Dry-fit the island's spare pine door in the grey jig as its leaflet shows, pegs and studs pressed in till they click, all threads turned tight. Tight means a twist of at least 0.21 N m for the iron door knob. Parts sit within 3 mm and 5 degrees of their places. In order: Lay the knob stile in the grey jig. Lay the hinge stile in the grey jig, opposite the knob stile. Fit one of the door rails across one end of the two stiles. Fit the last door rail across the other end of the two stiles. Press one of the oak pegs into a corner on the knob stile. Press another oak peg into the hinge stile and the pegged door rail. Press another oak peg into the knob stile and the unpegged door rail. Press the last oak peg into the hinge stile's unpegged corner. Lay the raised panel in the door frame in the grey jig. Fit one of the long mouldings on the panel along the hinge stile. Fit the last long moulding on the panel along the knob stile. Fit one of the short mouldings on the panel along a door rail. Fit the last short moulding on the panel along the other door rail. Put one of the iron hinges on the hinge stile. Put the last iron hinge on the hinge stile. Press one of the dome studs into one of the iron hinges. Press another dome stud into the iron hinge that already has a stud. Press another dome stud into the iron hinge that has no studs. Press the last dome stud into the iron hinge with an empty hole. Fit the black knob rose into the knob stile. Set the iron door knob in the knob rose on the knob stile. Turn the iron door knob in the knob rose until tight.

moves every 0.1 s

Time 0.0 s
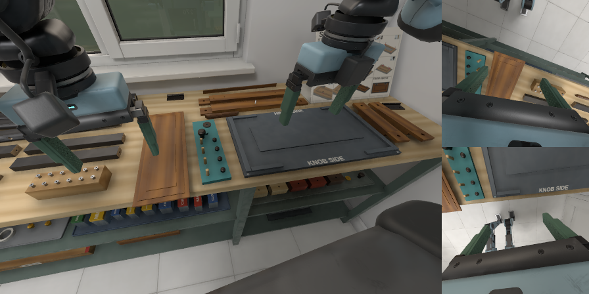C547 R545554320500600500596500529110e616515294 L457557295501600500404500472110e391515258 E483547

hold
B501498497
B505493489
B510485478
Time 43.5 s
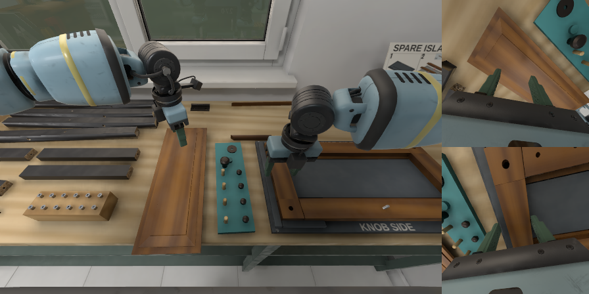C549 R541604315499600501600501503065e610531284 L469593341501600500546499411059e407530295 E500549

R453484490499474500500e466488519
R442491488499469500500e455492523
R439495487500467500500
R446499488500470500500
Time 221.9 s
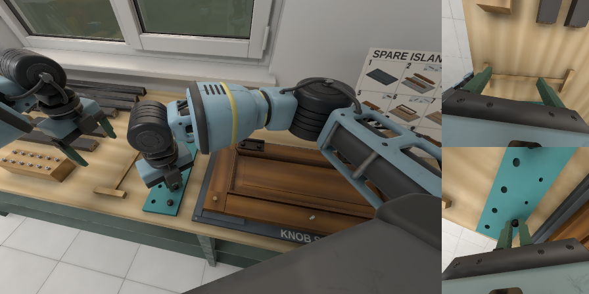C549 R469604305499600500583501556015e546548317 L416591327500600500533500595094e384550258 E483549

R521471504500504500500
R538474507500507499500e536484506
R554479510499510500500e552487505
R564487511499511499500e563493502
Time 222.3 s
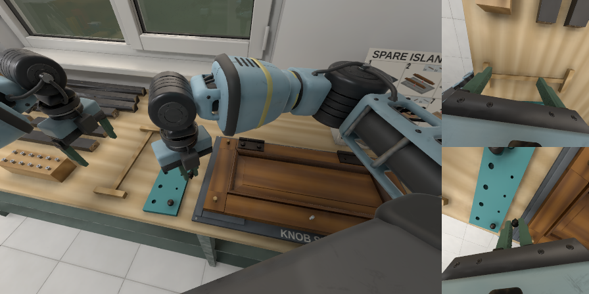C549 R483593308498600500588501547015e561543319 L416591328500600501533499594094e384550258 E483549

R569494511500512499500e568499497
R569497511500512499500e570499490
R569498512500513499500
R568499512500513499500 L500500500
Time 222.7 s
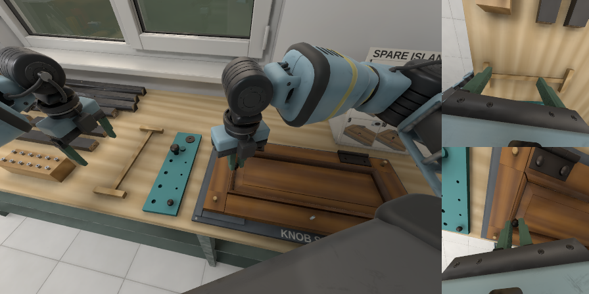C549 R513591313499600501595501531015e590542315 L416590328500600501533499594094e384550258 E483549

R569502511499512499500
R569500511499512500500
R569500512500513500500e558499459
R568500511500512499500e554496455
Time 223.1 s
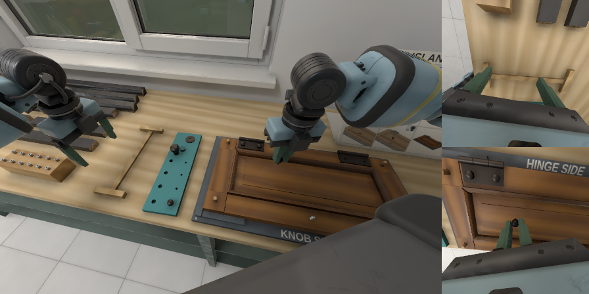C549 R539591317499600500599501515015e618543299 L416591327500600501533499594094e384550258 E483549

R567500511500512499500
R567500512500512499500
R566502511500512500500
R562502510500511500500
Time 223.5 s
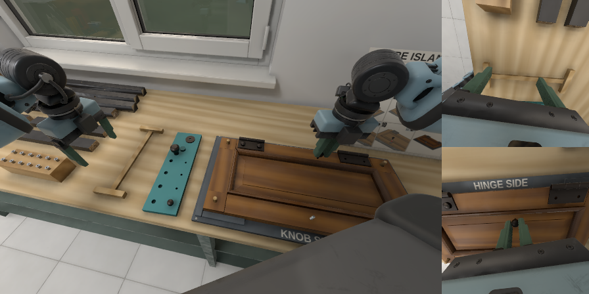C549 R571591322499600500600501495015e635542279 L416591327500600501533499594094e384550258 E483549

R554503509500510499500
R545504508500509499500
R533508506500506500500
R522510504500504500500
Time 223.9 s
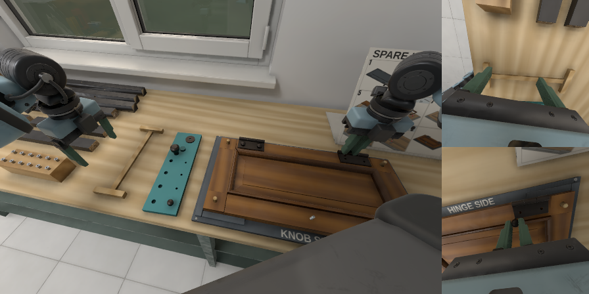C549 R591593326499600500598501482015e641542266 L416591327500600501533499594094e384550258 E483549

R510506502
R503502501
hold
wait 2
R499503500
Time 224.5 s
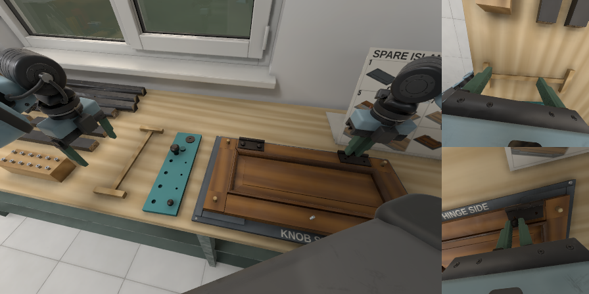C549 R594595326500600500598500481015e642542265 L416591327500600500533499595094e384550258 E483549

R498506500499500500500
R499507500
R500507500
R500507499
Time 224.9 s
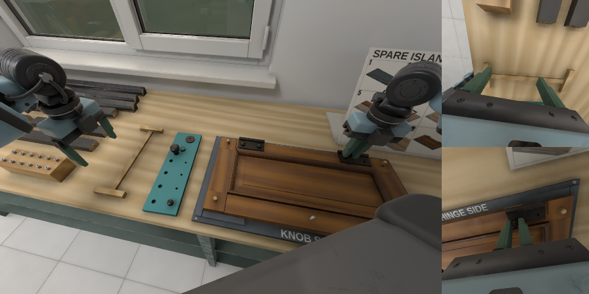C549 R594597326500600499598500481015e642543266 L416591327500600500533499594094e384550258 E483549

R500507499
R500505500
hold
hold
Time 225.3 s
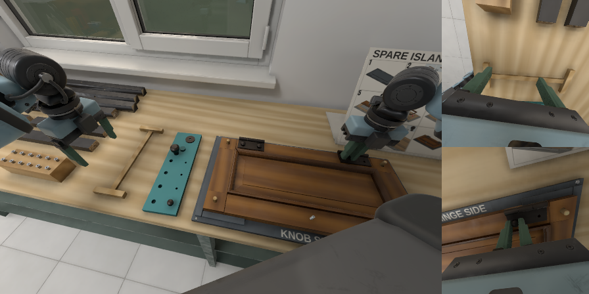C549 R594600326500600499598500481015e642543266 L416591327500600500533500594094e384550258 E483549

hold
R500504500
R500508500
R500510500
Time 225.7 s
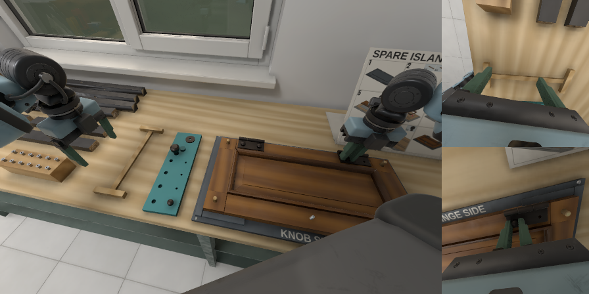C549 R594601326500600500598500481015e642543266 L416591327500600501533499594094e384550258 E483549

R500511500
hold
hold
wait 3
R499504500
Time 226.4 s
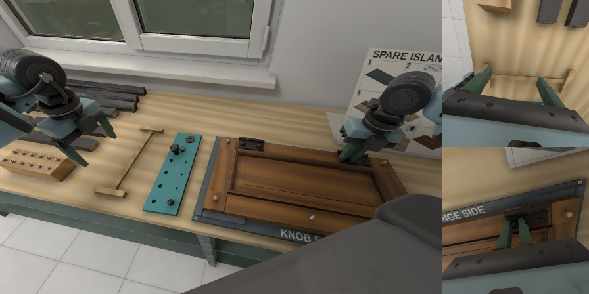C549 R594602326500600500598500481015e642543266 L416591327500600501533499594094e384550258 E483549

R499501500499500500510
R499500500499500501509
hold
hold
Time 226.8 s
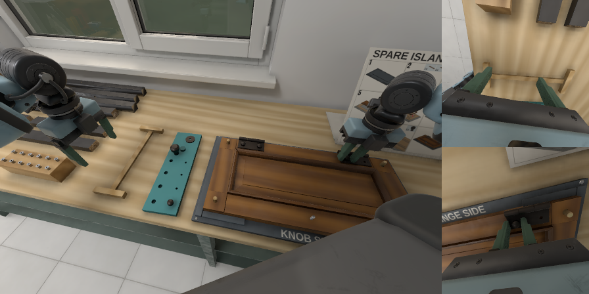C549 R594602326499600499598501481024e642543266 L416591327500600501533499594094e384550258 E483549

hold
hold
R495489500500499500500
R487480500500497500504
R469481502500492500500
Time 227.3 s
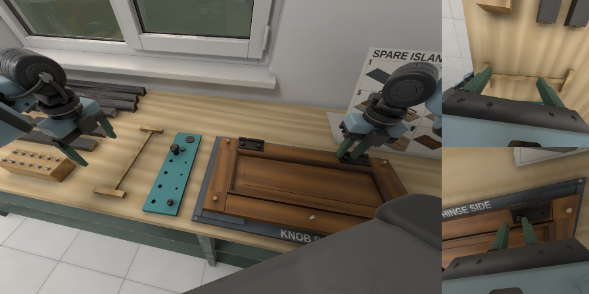C549 R591597326499600499598501483028e641543267 L416591327500600501533499595094e384550258 E483549

R452488503500488499500
R440495504500485499500e476500545
R436498504500484500500e468498548
R435498504500484500500e463499548
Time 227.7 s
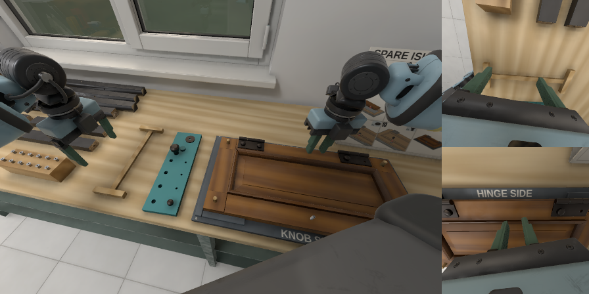C549 R564594328500600499600500506028e631543285 L416591327500600501533499594094e384550258 E483549

R435501503500484500500e459501546
R435502503500484501500e454502543
R434501502500484501500e452502539
R434501500500483501500e448501535
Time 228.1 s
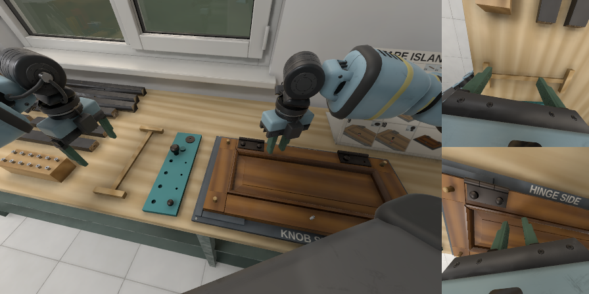C549 R536595329500600499595500530028e612543304 L416591327500600500533500594094e384550258 E483549

R435503497500481500500e445501531
R435502494500480500500e444501526
R436502490500479501500e442501521
R437501484501478501500e443501516
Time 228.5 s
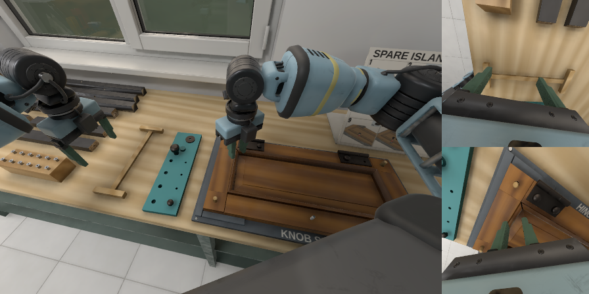C549 R508595325500600499582501557028e588544316 L416591327500600500533500595094e384550258 E483549

R438502478501476501500e443501511
R442502470500474501500e445501506
R447502463500473501500e448501502
R454504459501473501500e451501499
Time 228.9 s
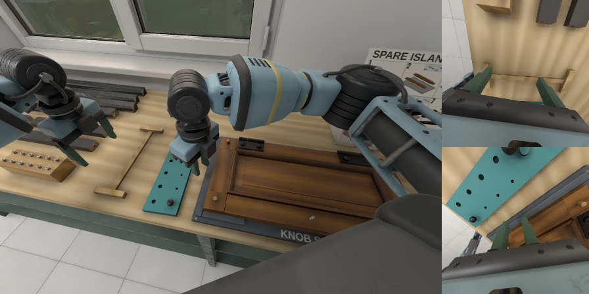C549 R483596312500600499554501584028e563544319 L416591327500600500533500595094e384550258 E483549

R460504459501474500500
R466504463500478500500
R471506469500482501500
R479508477500486501500
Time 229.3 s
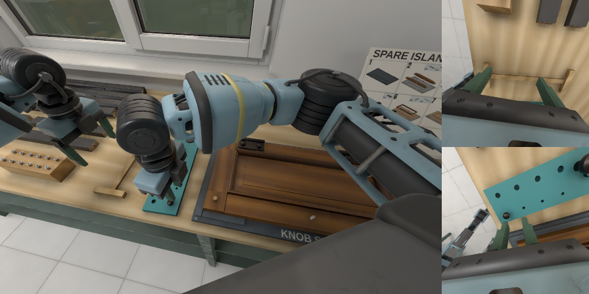C549 R469598297499600500525500597028e546545317 L416591327500600500533500594094e384550258 E483549

R486509485500490501500
R493506493
hold
hold
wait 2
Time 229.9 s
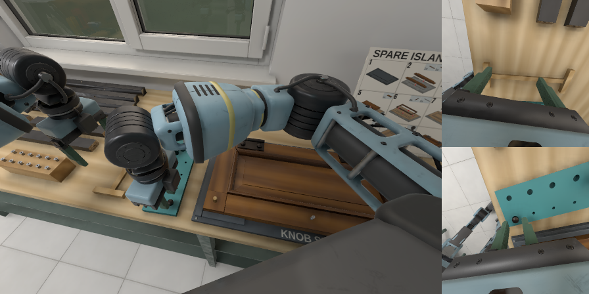C549 R467600294499600500520500598028e542547316 L416591327500600501533499594094e384550258 E483549

R500506500
R500512500
R500513500499500500500
R500510500
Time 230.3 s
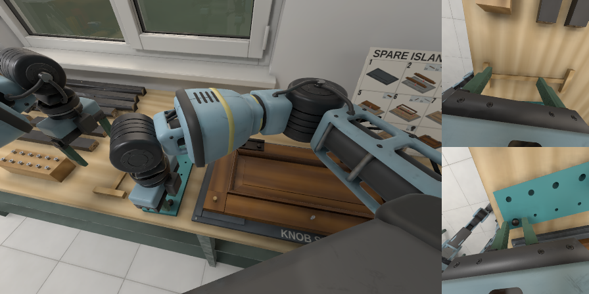C549 R467604294499600499520501598028e542549316 L416591327500600500533499594094e384550258 E483549

hold
hold
R500500500
R500500500500500501472
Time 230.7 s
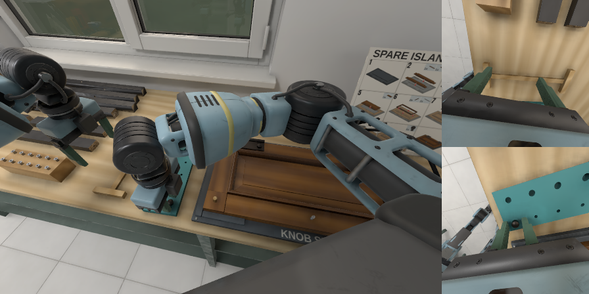C549 R467606294499600499520501598028e542550316 L416591327500600500533499595094e384550258 E483549

hold
hold
hold
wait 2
R500488500
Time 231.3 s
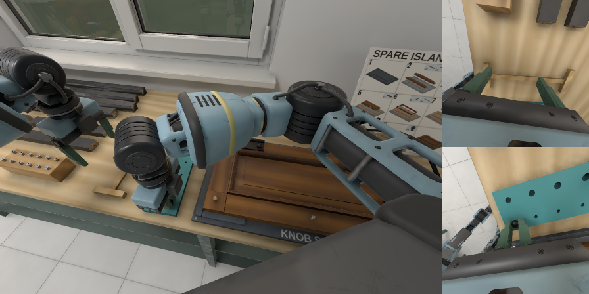C549 R467605294498600499520501598014e542550316 L416591327500600500533499595094e384550258 E483549

R502474502500501499500e500482501
R509463509500505499500
R518459518500511500500
R531465531500519500500
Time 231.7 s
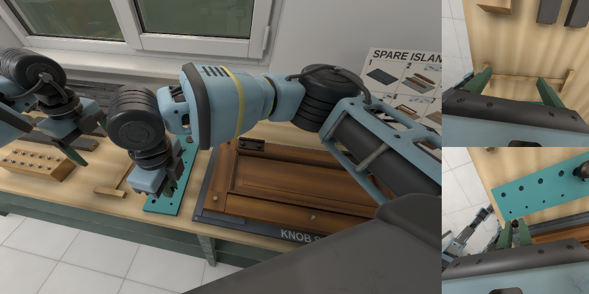C549 R471592298498600499527501596014e547542317 L416591327500600501533499594094e384550258 E483549

R543475541500525500500
R550487545500528500500e553492504
R553495544500529499500e555497501
R558500537500528499500e559499496
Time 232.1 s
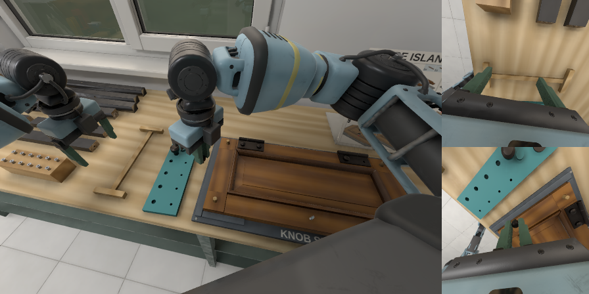C549 R491585316498600500563501578014e569539319 L416591327500600501533499594094e384550258 E483549

R563501529500526499500
R566499522500524500500
R568502515499523499500
R569499510500521499500
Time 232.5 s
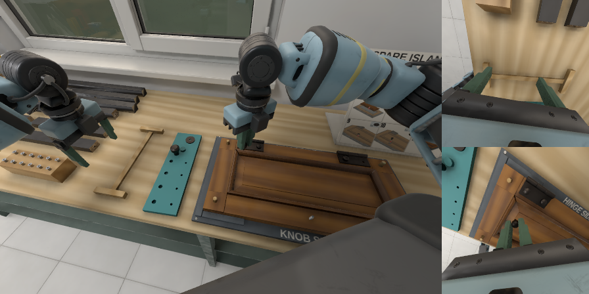C549 R519586327498600500587501550014e595541313 L416592328500600500533499595094e384550258 E483549

R569499505500519499500e559500470
R570500502500517499500e558500464
R570500499500517500500e553499459
R569499497500516500500
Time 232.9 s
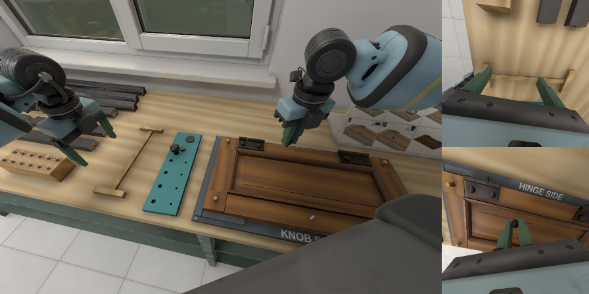C549 R545585328499600500596501528014e620540297 L416591327500600500533499594094e384550258 E483549

R569500496500515499500
R569501495499515499500
R569502495499515499500
R567504495500515500500
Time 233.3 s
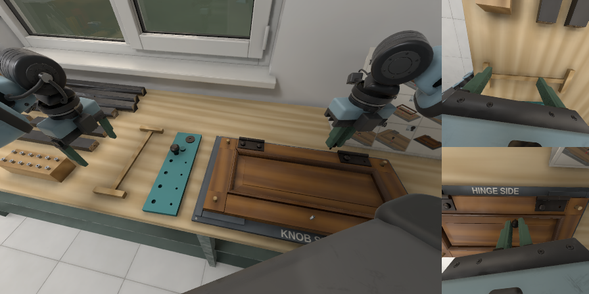C549 R579585325500600500600500502014e637541275 L416591327500600501533499594094e384550258 E483549

R563507496500514500500
R554511497500512499500
R543515497500510499500
R528518498500506499500
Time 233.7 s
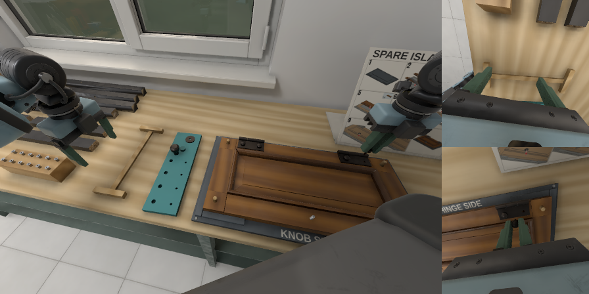C549 R601589324500600500599500485014e644541259 L416591327500600501533499594094e384550258 E483549

R514519499500503500500
R506512500
hold
hold
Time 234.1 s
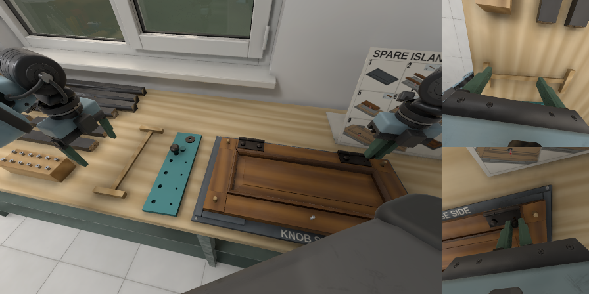C549 R607595323500600500598500481014e645541256 L416591327500600500533499595094e384550258 E483549

R499500500
hold
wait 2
R499502501
R499505501499500499500
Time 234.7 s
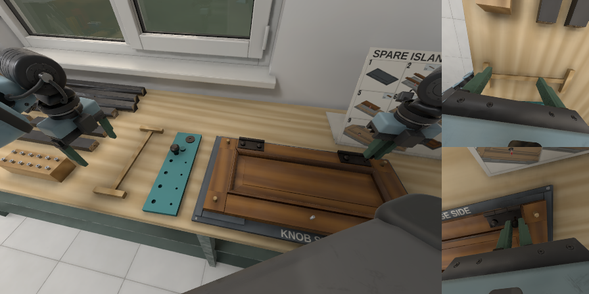C549 R606595324500600500598500481014e645541256 L416591327500600501533499594094e384550258 E483549

R499506500
R500507500500500500500
R500508500
R500507500
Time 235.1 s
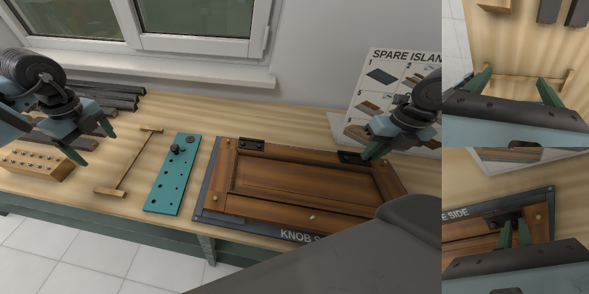C549 R606598324500600500598500481014e645542257 L416591327500600501533499594094e384550258 E483549

R500507500
hold
R500503500
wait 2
R500501500
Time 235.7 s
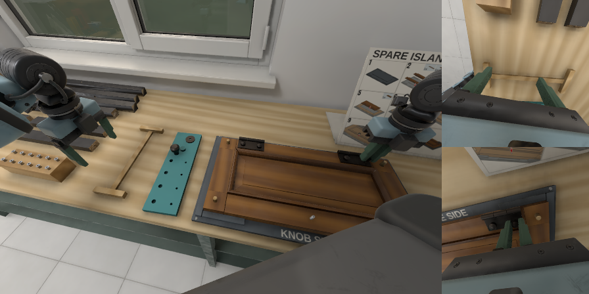C549 R606599324501600500598499481015e645542257 L416591327500600501533499594094e384550258 E483549

R500499500
hold
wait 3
R500502501
R500503501
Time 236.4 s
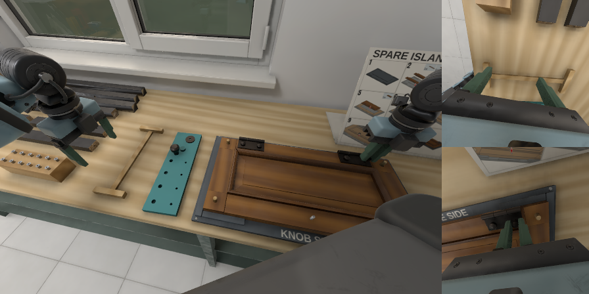C549 R606599324500600500598500481015e645542257 L416591327500600501533499594094e384550258 E483549

R500504500
hold
hold
R500503500500500500500
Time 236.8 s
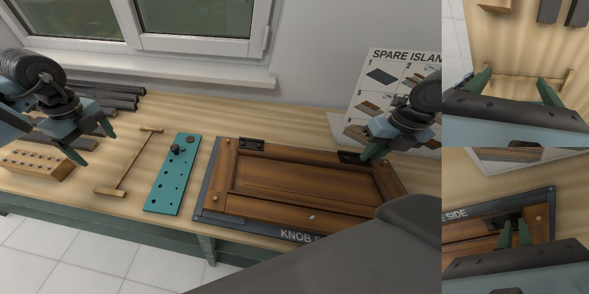C549 R607599324501600500598499481015e645542257 L416591327500600501533499594094e384550258 E483549

R500501500
R499501500
R499503500
R499505500
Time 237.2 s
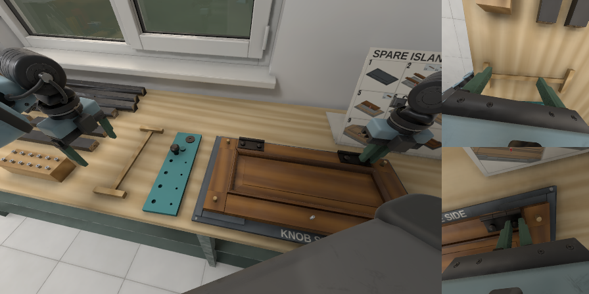C549 R606600324501600500598499481015e645542257 L416591327500600501533499594094e384550258 E483549

R500505500
R500505500500500500500
R500505500
R500506500
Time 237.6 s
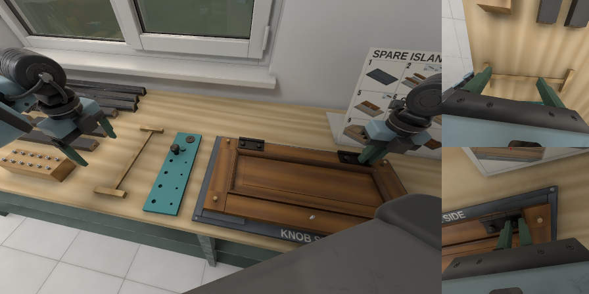C549 R607601324501600500598499481015e645542257 L416591327500600501533499594094e384550258 E483549

hold
hold
R501506500499500499500
hold
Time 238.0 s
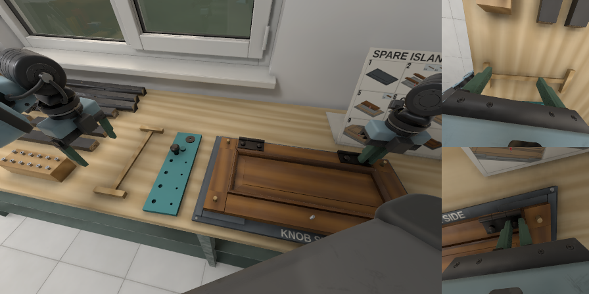C549 R607601324501600500598499481015e645542257 L416591327500600501533499594094e384550258 E483549

R501505500
R500501501500500500500
hold
hold
hold
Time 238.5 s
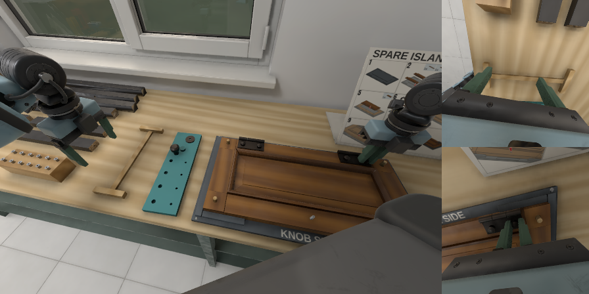C549 R607601324502600500598498481015e644542257 L416591327500600500533499595094e384550258 E483549

hold
R501506500501500501500
R501510500501500502500
R501510500
R501509500500500501500
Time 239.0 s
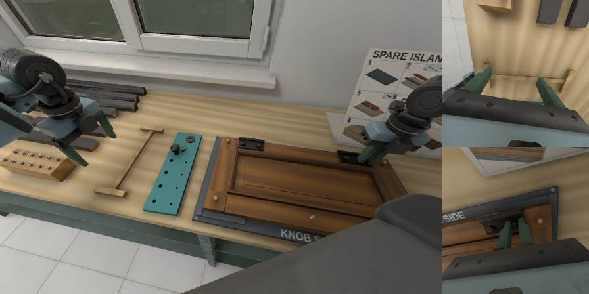C549 R607602324500600501598500481015e645542257 L416591327500600501533499594094e384550259 E483549

hold
hold
R501505500
R501502500500500500510
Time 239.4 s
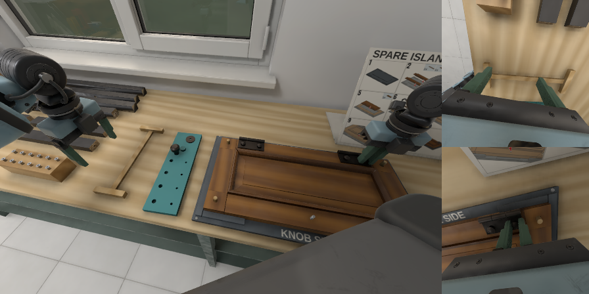C549 R607602324500600501598500481015e645541256 L416591327500600501533499594094e384550258 E483549

R501501500500500500509
hold
hold
hold
hold
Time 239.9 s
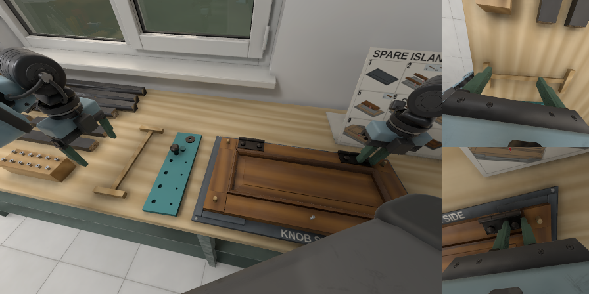C549 R607602324500600501598500481024e645541256 L416591327500600501533499594094e384550258 E483549

R496489501
R489479502500500501522
R471479506
R454486510
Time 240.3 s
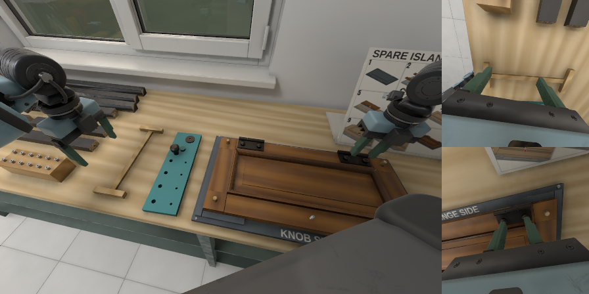C549 R598595326499600501598501481045e644542260 L416591327500600501533499594094e384550258 E483549

R441493513
R437497514500500499500
R435499514e470506553
R435499514e466503551
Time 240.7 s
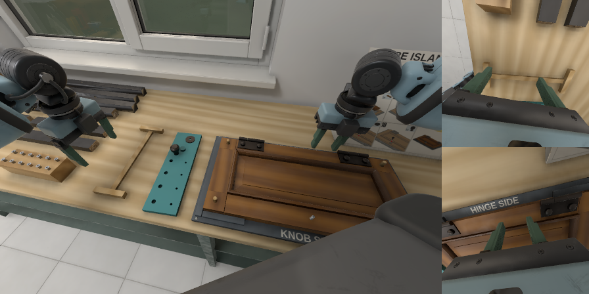C549 R571593332500600501598501481046e634545281 L416591327500600501533499595094e384550258 E483549

R436499514
R435500514
R435500515
R435501514
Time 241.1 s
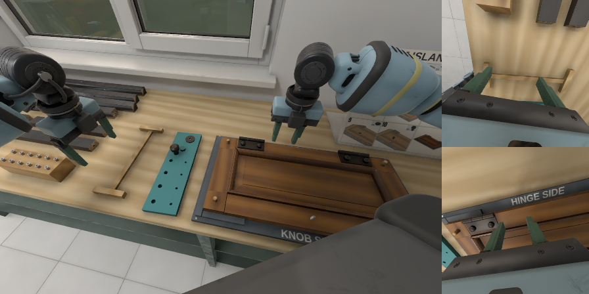C549 R543593338500600501598501481046e615545301 L416590327500600501533499594094e384549258 E483549

R435500513e447501533
R435500513e443497529
R436500514
R436501514
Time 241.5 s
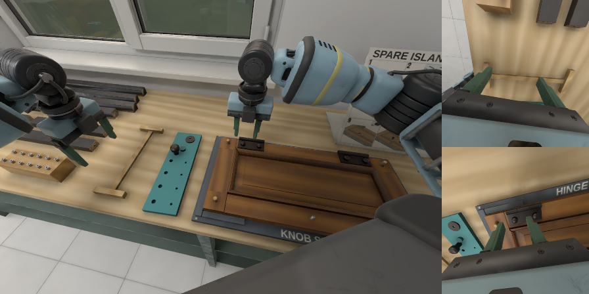C549 R515593344500600501598500481046e591546315 L416591327500600500533500595094e384550258 E483549

R435501514
R436502514
R438505513e437497503
R442508512500500501500
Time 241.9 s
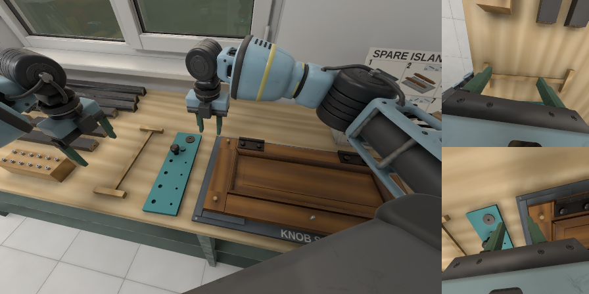C549 R488595349500600500598500481046e563546319 L416591327500600500533500594094e384550258 E483549

R451511511
R462515509
R476518507
R487518505
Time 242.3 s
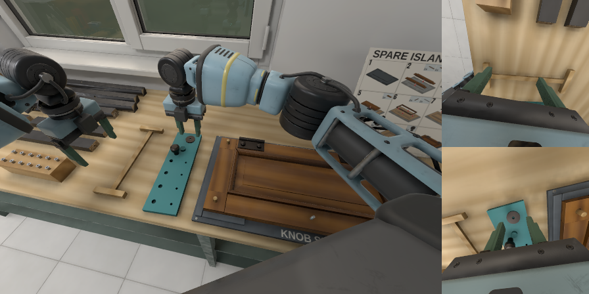C549 R474601352499600500598501481046e543548316 L416591327500600500533500595094e384550258 E483549

R496512503
hold
hold
hold
hold
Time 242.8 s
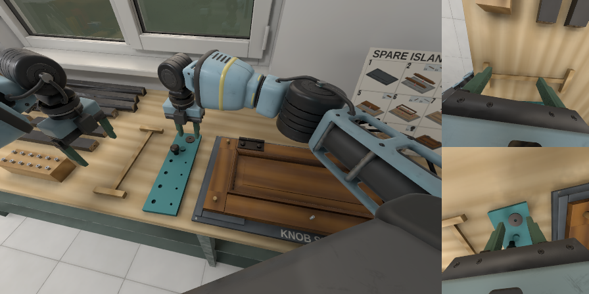C549 R473603353499600501598501481046e541549316 L416591327500600501533499594094e384550258 E483549

R500506501
R500511501500501499500
R500512500
R500509500
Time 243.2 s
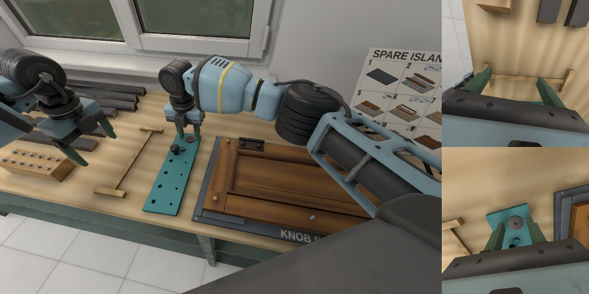C549 R473607353500600501598500480046e541551315 L416591327500600500533499595094e384550258 E483549

R500505500
hold
R500501500500500500460
R500501500500500500460
